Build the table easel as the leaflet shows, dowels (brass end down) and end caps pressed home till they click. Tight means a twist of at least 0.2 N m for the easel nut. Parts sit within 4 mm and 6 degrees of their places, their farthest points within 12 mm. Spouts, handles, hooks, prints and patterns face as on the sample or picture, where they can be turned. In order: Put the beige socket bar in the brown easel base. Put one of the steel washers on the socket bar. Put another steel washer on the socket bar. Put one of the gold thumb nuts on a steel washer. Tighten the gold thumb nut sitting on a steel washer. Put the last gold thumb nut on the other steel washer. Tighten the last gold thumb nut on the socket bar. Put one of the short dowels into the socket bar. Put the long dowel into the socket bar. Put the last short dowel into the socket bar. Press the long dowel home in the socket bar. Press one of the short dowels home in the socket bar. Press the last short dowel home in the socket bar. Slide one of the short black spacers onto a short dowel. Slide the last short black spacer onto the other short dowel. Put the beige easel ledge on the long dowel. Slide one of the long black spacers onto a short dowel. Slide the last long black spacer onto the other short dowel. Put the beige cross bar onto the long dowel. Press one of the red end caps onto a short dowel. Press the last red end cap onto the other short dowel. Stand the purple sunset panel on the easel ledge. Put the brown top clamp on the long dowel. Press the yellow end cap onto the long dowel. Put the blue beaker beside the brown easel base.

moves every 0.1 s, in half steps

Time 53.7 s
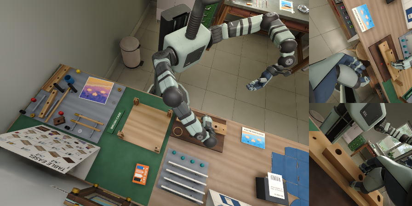C566 R585719316508596525527474593026t513519604i518557605m504558605r489557602e528649325 L648680358407529477466409524019t512477605i518445605m504445605r490444602e676640446

hold
R498500504
R498502504500502500500
R498506504
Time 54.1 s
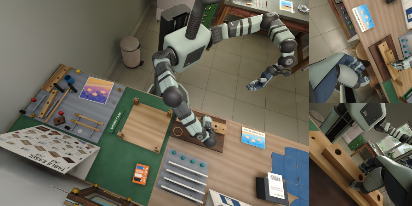C566 R586720316508596525527474593026t513518604i519557605m504558605r490558602e528649325 L648680358407529477466409524019t512477605i518445605m504445605r490444602e676640446

R497506501
R497506501
R499498502
R499496502
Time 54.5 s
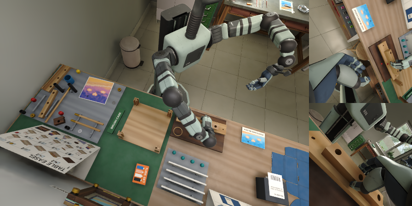C566 R585720316508596525528474592026t513519604i519557605m504558605r490558602e528649325 L648680358407529477466409524019t512477605i518445605m503445605r490444602e676640446

hold
hold
hold
Rt501528491
hold
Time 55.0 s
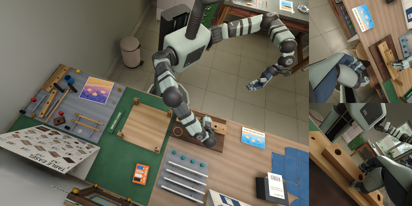C566 R586720316508596525528473592026t513519604i519557605m504558605r490558602e528649325 L648680358407529477466409524019t512477605i518445605m503445605r490444602e676640445

R497498501500504500500
R499500502500506500500
hold
R497500501t503528490i499486495m499492497
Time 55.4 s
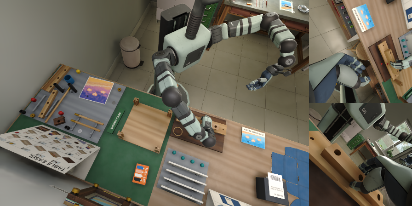C566 R586720316509596525530473592026t512518604i519557605m504558605r490558602e528649325 L648680358407529477466409524019t512477605i518445605m503445605r490444602e676640446

hold
R497500503
R498498504500502500500
hold
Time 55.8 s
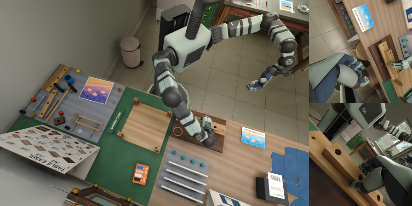C566 R586721316509596525531473591026t513518604i519557605m503557605r490558602e527649325 L648680358407529477466409524019t512477605i518445605m503445605r490444602e676640445

R499496502
R499500502
R498500504500498500500
R498500504
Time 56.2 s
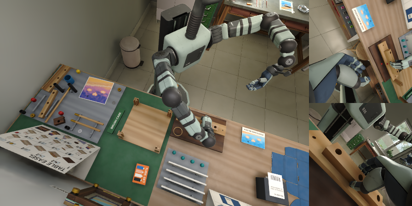C566 R586721317509596525530473592026t513518604i519557605m503557605r490557602e528649325 L648680358407529477466409524019t512477605i518445605m503445605r490444602e676640446

hold
R497500501500502500500
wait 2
R497498503
hold
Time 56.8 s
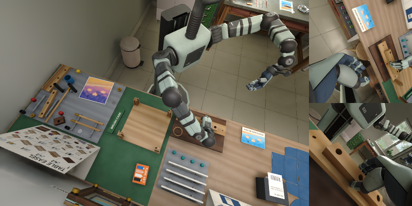C566 R586721317509596525531473591026t513518604i519557605m503557605r490558602e527649325 L648680358407529477466409524019t512477605i518445605m503445605r490444602e676640446

hold
R497496501
R497494503498498499500
R497490503497498497500
R497486503497498497500
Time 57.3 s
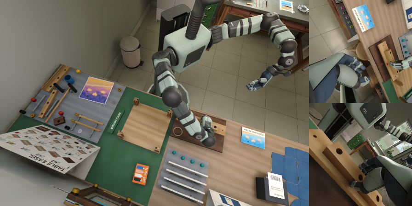C566 R586721317509597524530474592026t513518604i519557605m503557605r490557602e527648325 L648680358407529477466409524019t512477605i518445605m503445605r490444602e676640446

R497488501497498497500i498485496m501493498
R497490501
hold
hold
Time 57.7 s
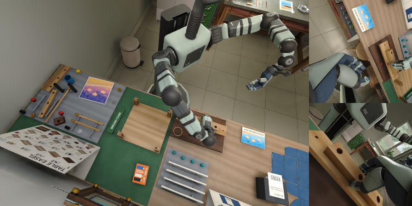C566 R585719316510597523529475592026t514519604i517558606m503558605r490557602e527647325 L648680358407529477466409524019t512477605i518445605m503445605r490444602e676640446

R499496502t501527491i500483495m500492497
hold
hold
hold
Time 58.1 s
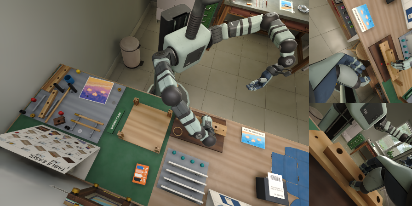C566 R586719316510597523529475592026t514519604i517558606m503558605r490557602e527647325 L648680358407529477466409524019t512477605i518445605m503445605r490444602e676640445

R497498501501498498500
R498498499501496498500
R500498500501496498500
R499498502503496499500
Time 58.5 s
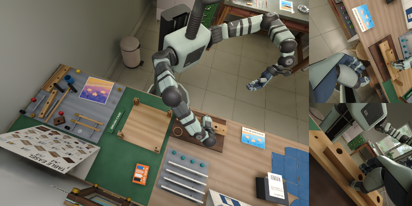C566 R586719316511596524526474593026t514519604i517558606m503557605r490557602e527648325 L648680358407529477466409524019t512477605i518445605m503445605r490444602e676640446

R497500501503496499500
R497502501
R499504502500498500500
R498506504
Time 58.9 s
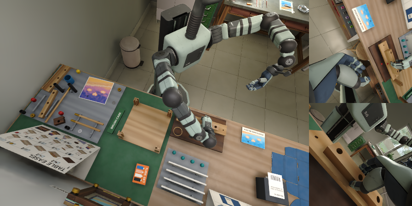C566 R586721316510596526524473593026t514519604i517558606m503557605r490557602e528650325 L648680358407529477466409524019t512477605i518445605m503445605r490444602e676640446

R498506504
R499506502t500528490
R499504502
R497502501
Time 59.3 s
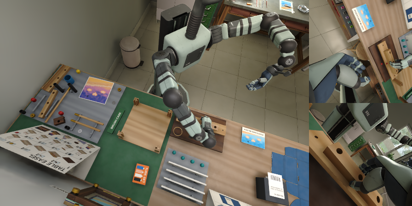C566 R586722316510596526524473593026t514519604i517558606m503557605r490557602e529651324 L648680358407529477466409524019t512477605i518445605m503445605r490444602e676640446

hold
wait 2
R499500502
R499504502t499527490
R498508504
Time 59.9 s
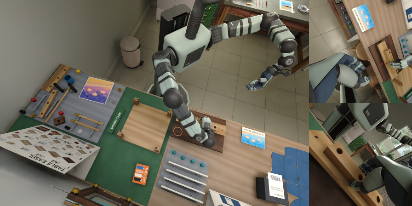C566 R586723316510596526525473593026t514519604i517558606m503557605r490557602e529651324 L648680358407529477466409524019t512477605i518445605m503445605r490444602e676640446

R498512504
R498510504
R497506501499502502500
R497502501
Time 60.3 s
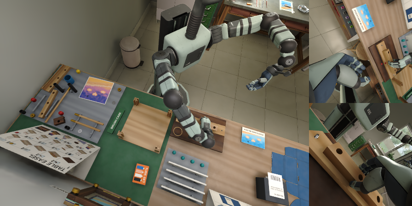C566 R586726316510596525525473593026t513519604i517557606m503558605r490557602e530652324 L648680358407529477466409524019t512477605i518445605m503445605r490444602e676640446

R499500502500500500500
hold
hold
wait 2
R497500503
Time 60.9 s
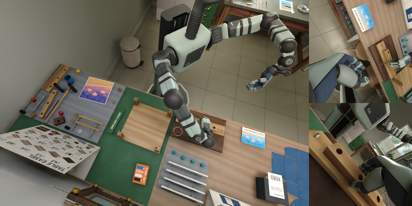C566 R586726316510596525525473593026t513519604i517557606m503558605r490557602e530653324 L648680358407529477466409524019t512477605i518445605m503445605r490444602e676640446

R498504504
R499506502
R499504502
R499502502
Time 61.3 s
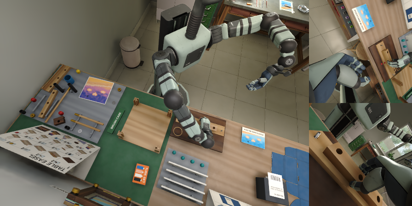C566 R586727316510596525525473593026t513519604i517557606m503557605r490557602e530653324 L648680358407529477466409524019t512477605i518445605m503445605r490444602e676640446

hold
hold
R499498502
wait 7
Rt499520494i500488496m501495498r500498499
Rt500506499i500496499m500498499r500499500
Rt500499500i500501500m500501500r500501500
hold
Ri500501500m500501500r500501500
Rt499500500i500501500m500501500r500501500
Rt500497500i500503500m500503500r500504500
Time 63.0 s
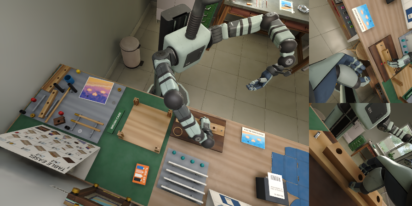C566 R586727316510596525525473593031t513516604i518560606m503559605r490559602e530654324 L648680358407529477466409524019t512477605i518445605m503445605r490444602e676640445

Rt499494500i500507500m500507500r500507500
Ri500507500m500507500r500507500
Rt500497500r500505500
hold
Rt500501500
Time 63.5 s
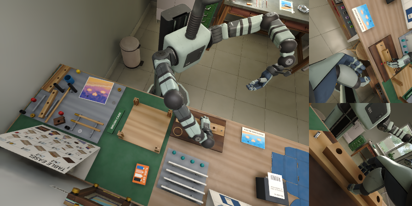C566 R586727316510596525525473593043t513511604i518567606m503567605r490566602e530654324 L648680358407529477466409524019t512477605i518445605m503445605r490444602e676640445

hold
R497496501
R496490498
R495480496
R496470494
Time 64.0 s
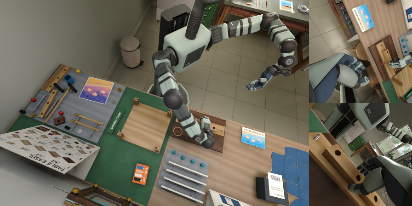C566 R585725315510596525525473593042t513512604i518567606m503567605r490566602e530653324 L648680358407529477466409524019t512477605i518445605m504445605r490444602e676640445

R494466493
R493468495
R497474497
R498484499
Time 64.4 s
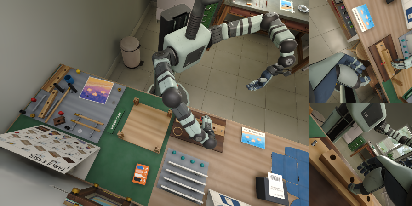C566 R585719314510596525525473593042t513512604i518567606m503567605r490566602e528650324 L648680358407529477466409524019t512477605i518445605m503445605r490444602e676640445

R498492499
hold
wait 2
Rt500499500i500501500m500499500
Rt500494501i499507501m501490496r500494498
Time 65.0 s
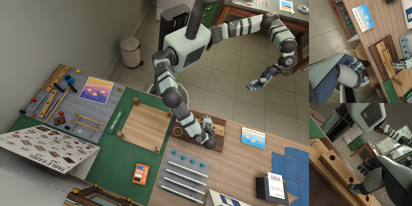C566 R585718314510596525525473593043t513511604i518567606m503566605r490566602e528650324 L648680358407529477466409524019t512477605i518445605m503445605r490444602e676640445

Rt500486501i497515500m501478483r501478488
Rt500481499i496519498m502473467r501470472
Rt500483498i496515497m502480464r502475460
Rm501491474r501487468
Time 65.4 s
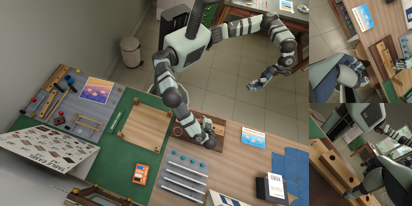C566 R585718314510596525525473593057t513492604i513587604m505538570r491535569e528650324 L648680358407529477466409524019t512477605i518445605m503445605r490444602e676640445

hold
Rm500499495
Rr500500496
Rm500500499
hold
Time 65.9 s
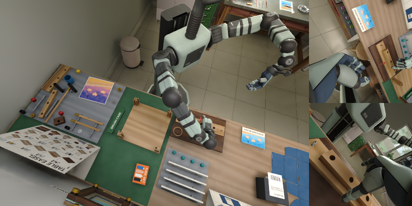C566 R585718314510596525525473593060t513489603i513589604m505536562r491533557e528650324 L648680358407529477466409524019t512477605i518445605m503445605r490444602e676640445

R497498503t500502500i500493501
R487492505t500505501i500489497
R472486510498502499500t500508501i500487493
R449474517497506501500t500509497i500488488
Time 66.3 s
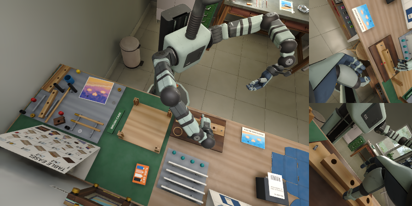C566 R581716315510596525526474593048t513495604i513575600m505536562r491534556e525647325 L648680358407529477466409524019t512477605i518445605m504445605r490444602e676640445

R429464524497508503500t500511492i500490490
R414458528497510503500t500511488i501490494
R409454530497510503500t500510489i500497498
R407454530497510503500t500510493i500497500
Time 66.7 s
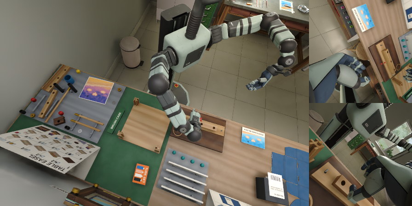C566 R563708320510597521534477591030t513509593i513566592m505536562r491534556e512633332 L648680358407529477466409524019t512477605i518445605m503445605r490444602e676640446

R409454528497510503500t500502500i500498499
R407454529498512506500t500504501i501491498m500500499r500500498
R407458529498512506500t500503499i500498500m500500501r500500499
R409468530496510505500t500507497i500496499m500500499
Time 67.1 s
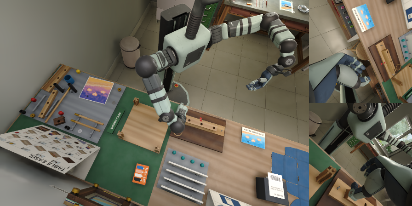C566 R543699326509598518542480588022t513514592i514561591m505536562r491534555e499621345 L648680358407529477466409524019t512477605i518445605m504445605r490444602e676640445

R407478529497510503500t501512495i501492497m500500498r500501498
R408488528497510503500t501500499i500502500m501500500r500500501
R408496528496510505500t500497500m500500501
R409500530496510505500i499507502e518468538
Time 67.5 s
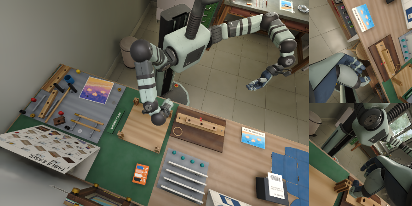C566 R524697331509599514549484586019t514517590i514561591m505536562r491534555e494613357 L648680358407529477466409524019t512477605i518445605m503445605r490444602e676640445

R409500530496510505500e529472528
R407500530496512505500e532478516
R407500530498512506500e533486503
R407500530498512504500e535496489
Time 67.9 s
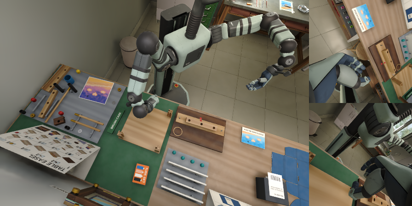C566 R504697337507599511557487581022t513515590i514563591m505537562r491534556e500608362 L648680358407529477466409524019t512477605i518445605m503445605r490444602e676640445

R407500530497510503500e529506478
R407502530496510505500e520514469
R407506530496512505500e504520465
R409520528496512505500e488526462
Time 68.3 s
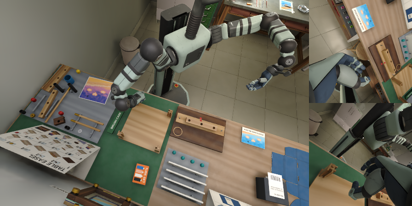C566 R485698343505600507564491577022t513515590i514563591m505537562r491534556e504610356 L648680358407529477466409524019t512477605i518445605m503445605r490444602e676640445

R414534528496510505500e479534458
R416546527498510504500e469546452
R419552526498510504500
R419554526497508503500
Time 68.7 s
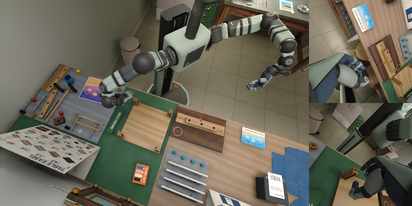C566 R469707347504600505569494572022t513515590i514563591m505537562r491534556e497619348 L648680358407529477466409524019t512477605i518445605m504445605r490444602e676640445

R419554526496508505500
R421554527496510505500e436558486
R421554527496510505500e431564492
R424552526497510503500e429562504
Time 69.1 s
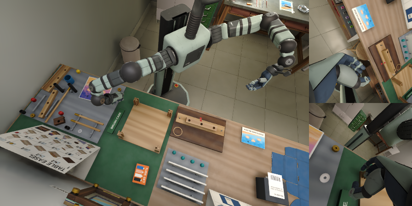C566 R450720353501600502574498567022t513515590i514563591m505537562r491534556e483631345 L648680358407529477466409524019t512477605i518445605m504445605r490444602e676640445

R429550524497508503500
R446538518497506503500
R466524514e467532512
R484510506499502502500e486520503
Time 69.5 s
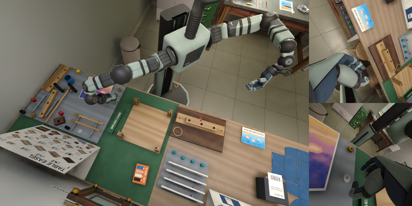C566 R440727356501600500577499564022t513515590i514563591m505537562r491534556e471640348 L647680358407529477466409524019t512477605i518445605m503445605r490444602e676640445

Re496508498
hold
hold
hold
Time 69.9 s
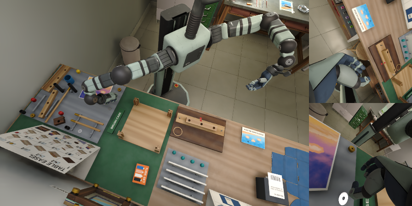C566 R440727356500600500577500564022t513515590i514563591m505537562r491534556e471641348 L648680358407529477466409524019t512477605i518445605m504445605r490444602e676640445

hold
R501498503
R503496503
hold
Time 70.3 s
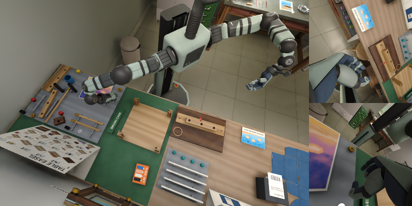C566 R440727356500600500577500564022t513515590i514563591m505537562r491534556e471641348 L647680358407529477466409524019t512477605i518445605m504445605r490444602e676640445

hold
hold
R495498496500496500500
R491498485500492500500
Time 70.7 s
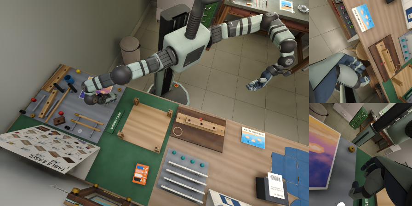C566 R439727355500600501576500565022t513515590i514563591m505537562r491534556e471641348 L647680358407529477466409524019t512477605i518445605m504445605r490444602e676640445

R483498469500484500500
R477498457497478501500
R475498452497474501500
R475498452499474502500
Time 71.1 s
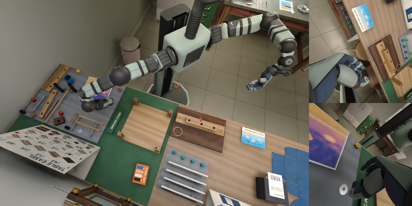C566 R434727346500600500564500577022t513515590i514563591m505537562r491534556e469644349 L647680358407529477466409524019t512477605i518445605m503445605r490444602e676640445

R481496463500480500500
R487496479500488500500
R495498491
hold
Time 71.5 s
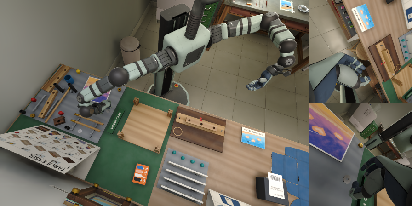C566 R432727341500600500558500581022t513515590i514563591m505537562r491534556e467647349 L647680358407529477466409524019t512477605i518445605m503445605r490444602e676640445

hold
hold
R498508504498498499500
R498520504
R501534503
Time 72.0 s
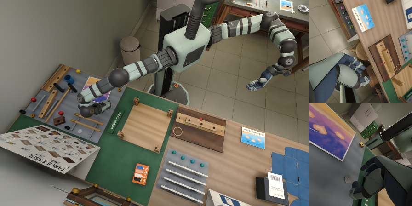C566 R432728341500600499557501582022t513515590i514563591m505537562r491534556e467648349 L648680358407529477466409524019t512477605i518445605m503445605r490444602e676640445

R501542503
R501540503
R501532503
R501520503
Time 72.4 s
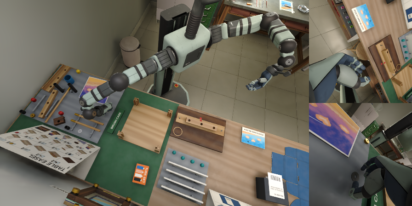C566 R432737341500600500557500582022t513515590i514563591m505537562r491534556e466654347 L647680358407529477466409524019t512477605i518445605m503445605r490444602e676640445

R501510503
hold
hold
hold
R499500502
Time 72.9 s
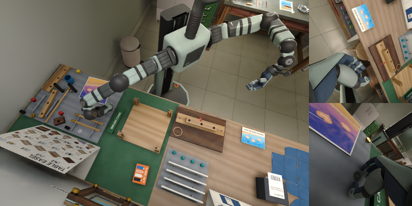C566 R432739341500600499557501582022t513515590i514563591m505537562r491534556e466655346 L647680358407529477466409524019t512477605i518445605m503445605r490444602e676640445

hold
R501502503
R501504503
R501498503
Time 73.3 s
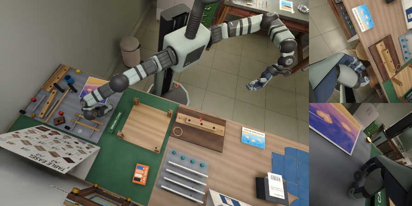C566 R432739341500600500557500582022t513515590i514563591m505537562r491534556e466656346 L648680358407529477466409524019t512477605i518445605m503445605r490444602e676640445

hold
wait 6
Ri500500501
R501500503t500504500i500496500
Rt501504500
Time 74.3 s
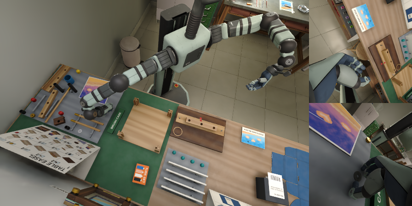C566 R432739341500600500557500582021t513516590i514562591m505537562r491534556e466655346 L648680358407529477466409524019t512477605i518445605m503445605r490444602e676640445

Ri501495500
Rt501503500i501495500
hold
Rt500502500i500496500
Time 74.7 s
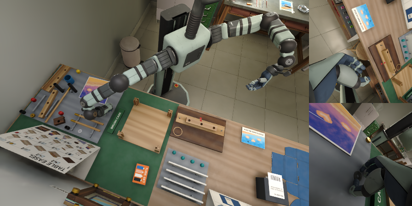C566 R432739341500600500557500582014t514520590i515556591m505537562r491534556e466655346 L647680358407529477466409524019t512477605i518445605m504445605r490444602e676640445

Rt500502500i500496500
Rt500503501i500496501
Rt500503501i500496501
Rt500501500i500499500
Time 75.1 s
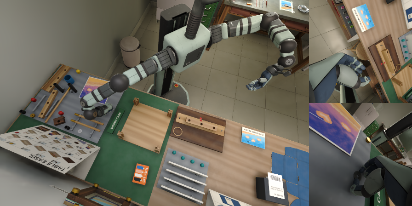C566 R432739341500600500557501582011t514522591i515554592m505537562r491534556e466655346 L648680358407529477466409524019t512477605i518445605m504445605r490444602e676640445

Rt500503498i500497498m500500498r500500498
Ri501497498m500500497
Rt500505498i501495498r500500497
Rm500500497
R499500502m500500497r500500498
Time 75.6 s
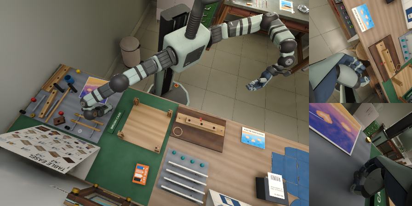C566 R432739341500600499557501582011t514522591i515555592m505537559r492534553e466655346 L648680358407529477466409524019t512477605i518445605m504445605r490444602e676640445

Rr500500498
hold
R499498502m500500497r500500498
hold
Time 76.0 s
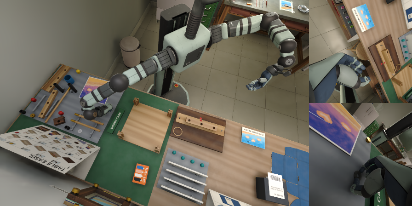C566 R432739341500600499557501582011t514522591i515555592m505537556r492534550e466655347 L648680358407529477466409524019t512477605i518445605m504445605r490444602e676640445

R501496503
R501488503m500501499r500501499
R501478503
R501468503
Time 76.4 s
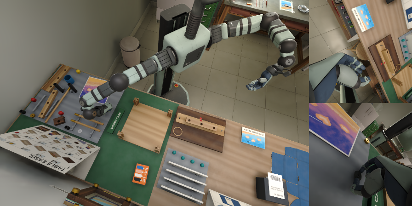C566 R432737341500600500557500582011t514522591i515555592m505537554r491534549e466654347 L647680358407529477466409524019t512477605i518445605m503445605r490444602e676640445

R501460503
R501462503r500501499
R501472503
R501484503
